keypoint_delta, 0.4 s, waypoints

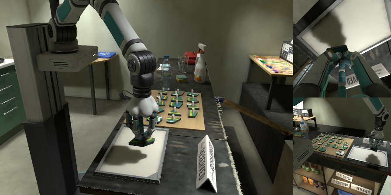R -13 408 659, 0 100 1, 99 0 -14, 7, tips 0 -12 146, 11 -3 147, 7 9 146, -7 9 147, -11 -4 147. Base. Camera 505, 0 38 93, 100 0 0

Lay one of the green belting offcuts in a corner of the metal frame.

R504528423507499497492499499t500508495i487505492m493490493r509490492l512504493
